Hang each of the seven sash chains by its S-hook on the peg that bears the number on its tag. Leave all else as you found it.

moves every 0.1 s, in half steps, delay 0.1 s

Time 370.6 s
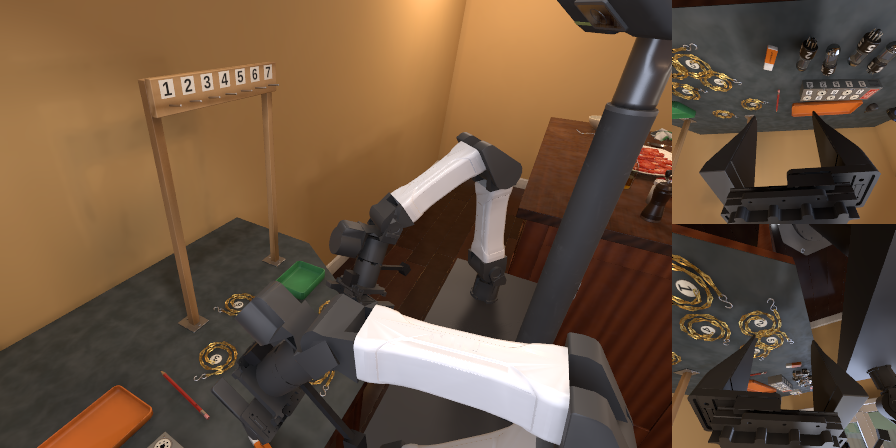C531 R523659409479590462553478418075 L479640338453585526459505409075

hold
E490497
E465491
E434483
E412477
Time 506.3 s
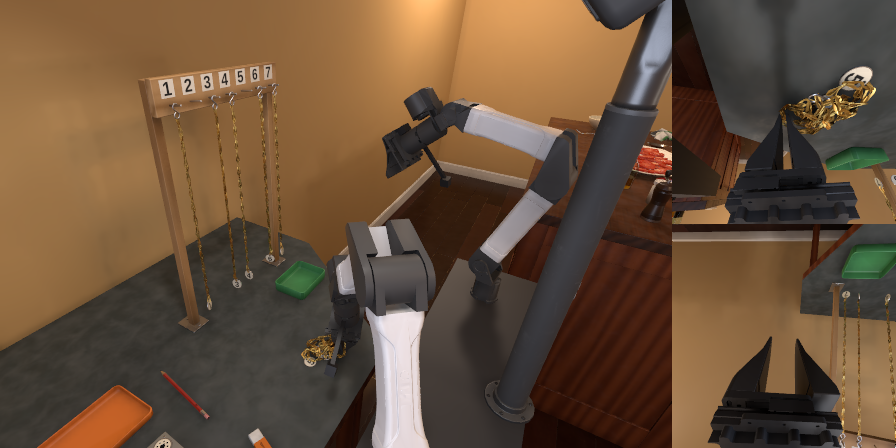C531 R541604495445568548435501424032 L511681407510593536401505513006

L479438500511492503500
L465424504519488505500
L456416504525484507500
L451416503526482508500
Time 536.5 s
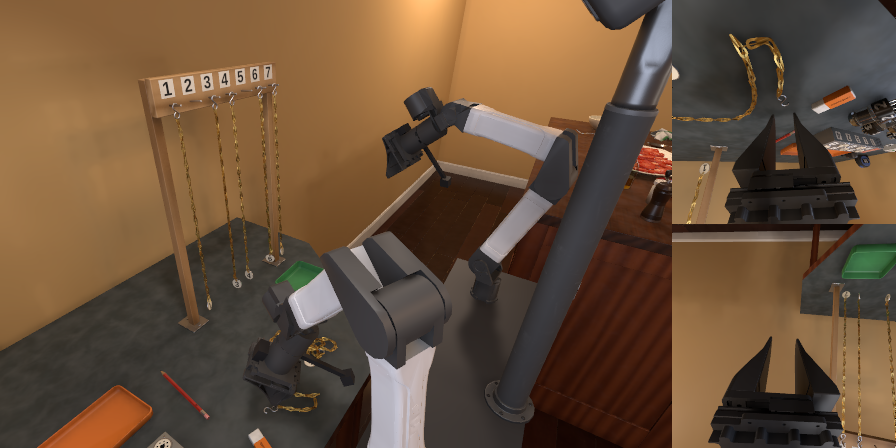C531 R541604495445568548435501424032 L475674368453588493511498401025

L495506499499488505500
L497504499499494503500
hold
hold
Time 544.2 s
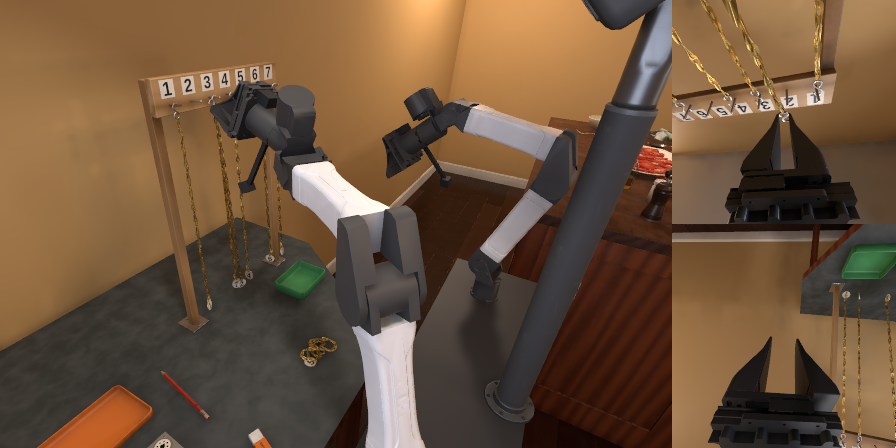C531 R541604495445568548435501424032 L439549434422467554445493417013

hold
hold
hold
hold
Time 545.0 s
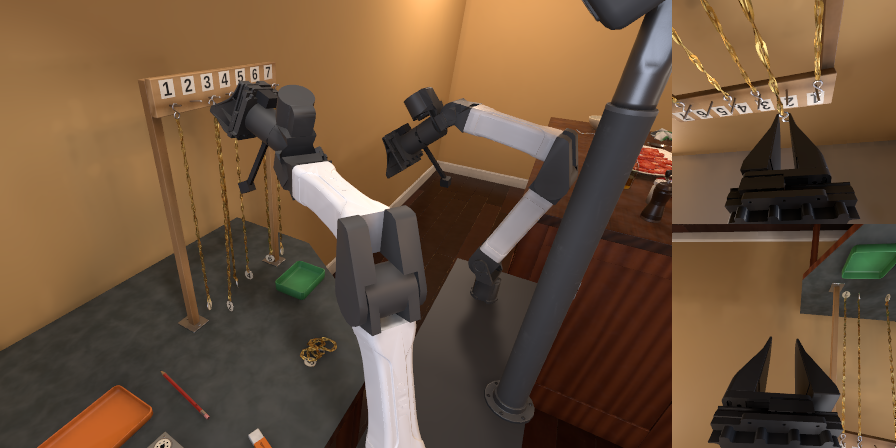C531 R541604495445568548435501424032 L439549434422467554445493417013

hold
hold
hold
hold
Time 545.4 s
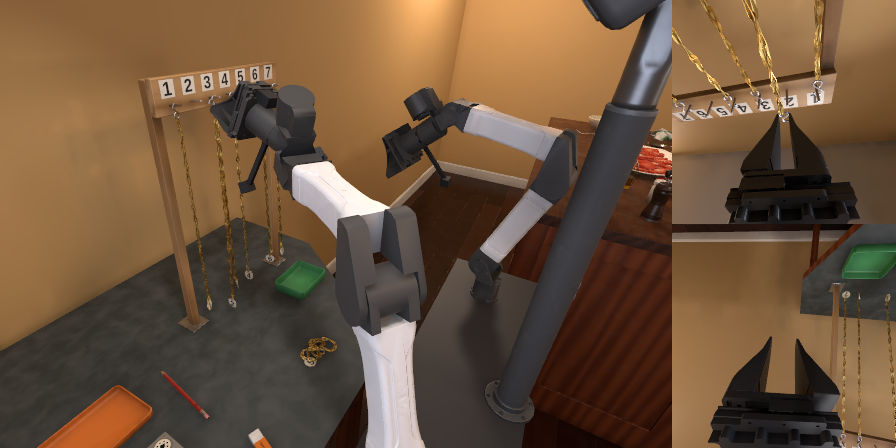C531 R541604495445568548435501424032 L439549434422467554445493417013

hold
hold
hold
hold
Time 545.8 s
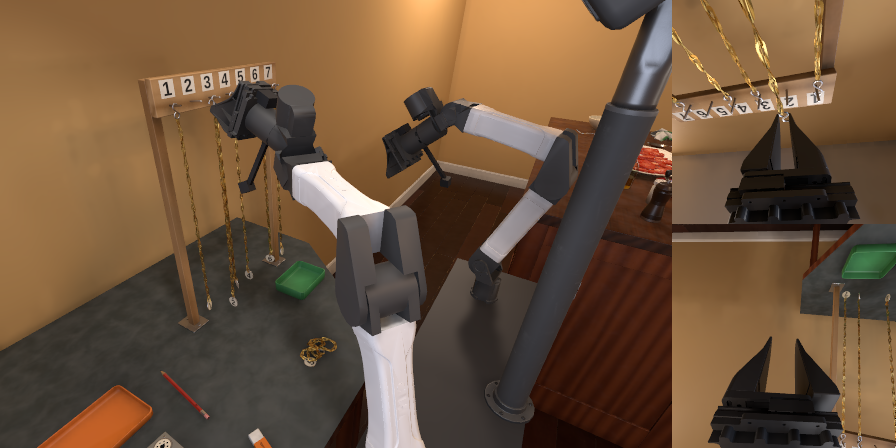C531 R541604495445568548435501424032 L439549434422467554445493417013

hold
hold
hold
hold
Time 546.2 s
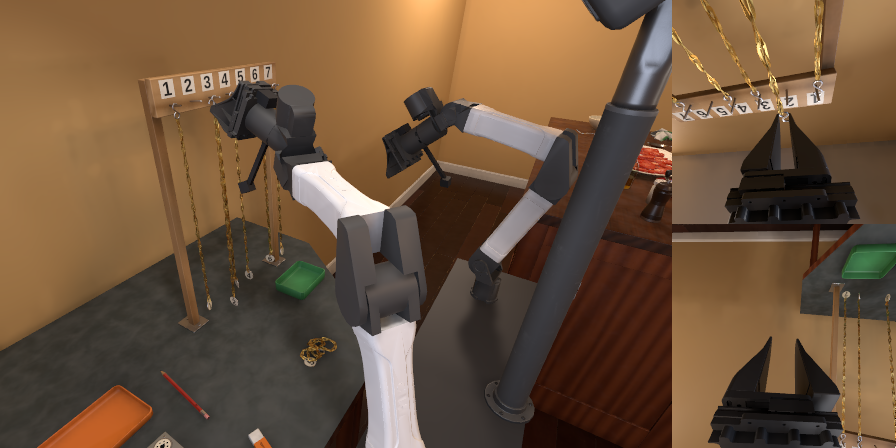C531 R541604495445568548435501424032 L439549434422467554445493417013

hold
hold
hold
hold
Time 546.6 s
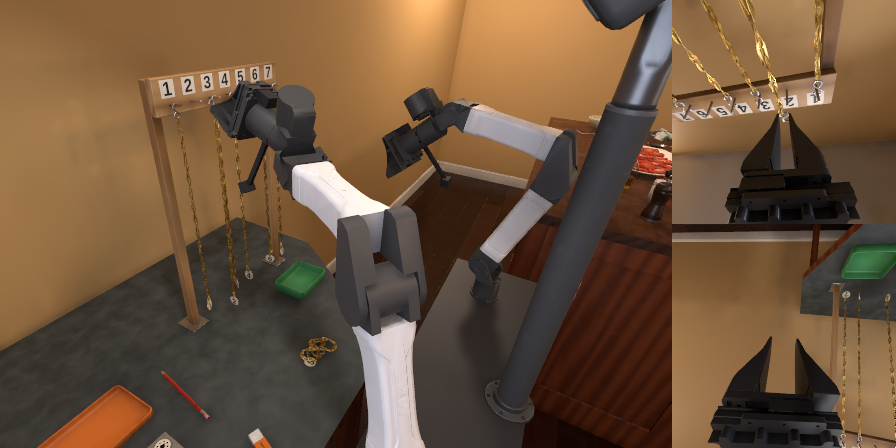C531 R541604495445568548435501424032 L439549434422467554445493417013

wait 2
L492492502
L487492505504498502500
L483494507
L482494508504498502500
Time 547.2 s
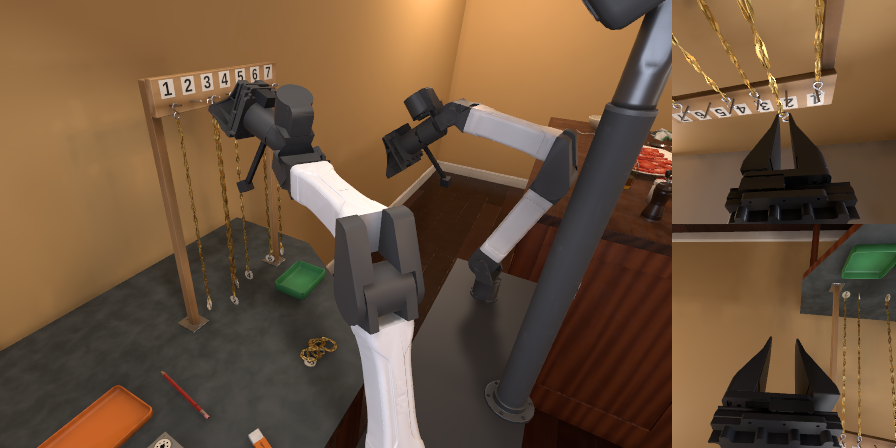C531 R541604495445568548435501424032 L438549435422467553446493416013

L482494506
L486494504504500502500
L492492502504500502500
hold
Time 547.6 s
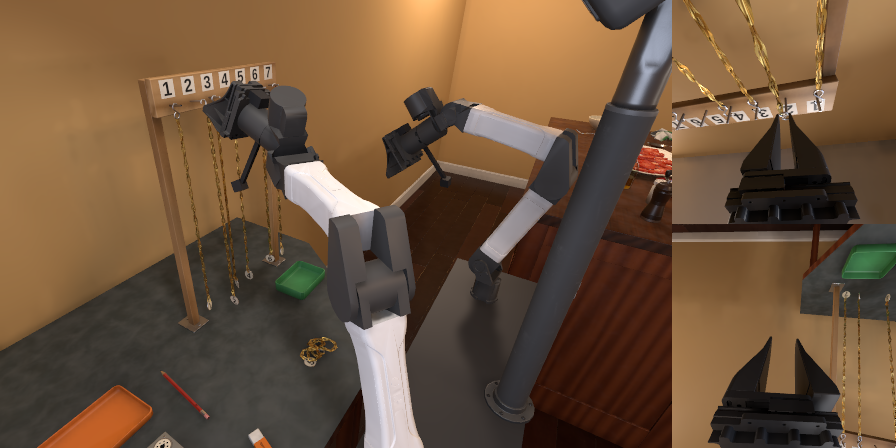C531 R541604495445568548435501424032 L434550436422466552447493416013

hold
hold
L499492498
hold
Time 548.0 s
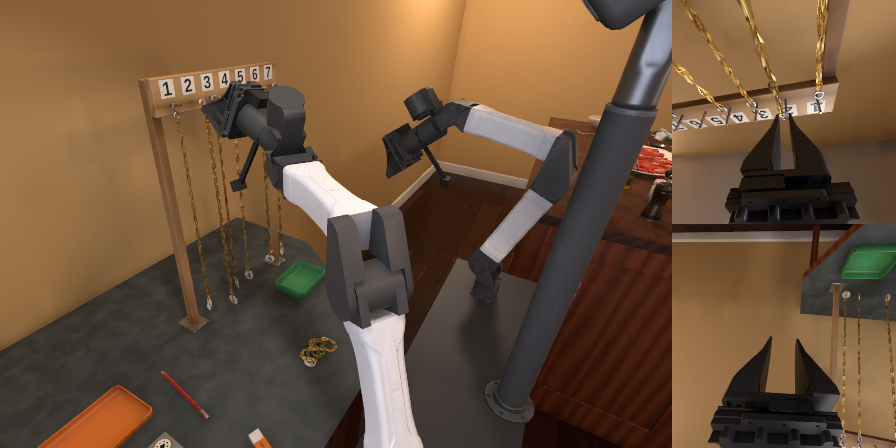C531 R541604495445568548435501424032 L434549437422466552447493416013

hold
hold
hold
hold
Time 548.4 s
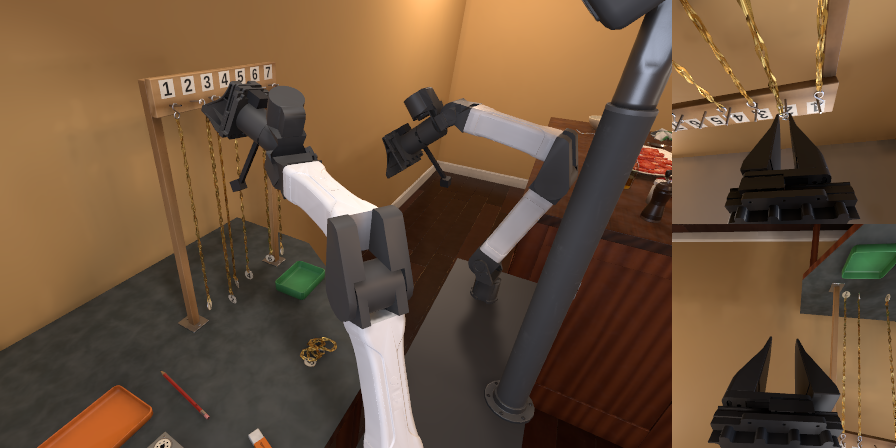C531 R541604495445568548435501424032 L434549437422466552447493416013

hold
hold
hold
hold
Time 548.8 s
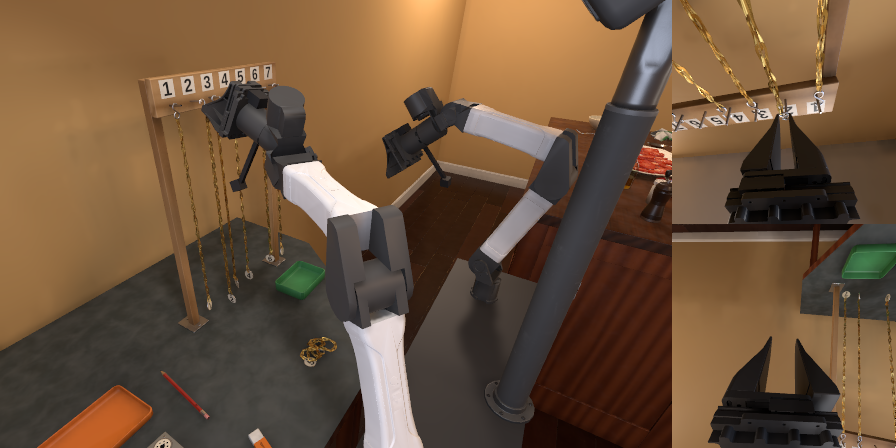C531 R541604495445568548435501424032 L434549437422466552447493416013

hold
hold
hold
hold
